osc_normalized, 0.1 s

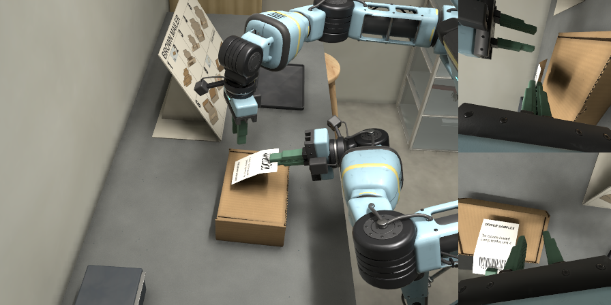R 613 -107 149, 0 -1 -100, 26 -97 1, 30. L 533 -24 144, 95 -13 -27, -27 2 -96, 0. Base. Camera 638 799 901, 0 -74 -67, -100 0 1

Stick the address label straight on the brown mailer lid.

[0.000, 0.000, 0.000, 0.000, 0.000, 0.000, 0.45, 0.000, 0.000, 0.000, 0.000, 0.000, 0.000, 1.00, 0.000, 0.000, 0.000]
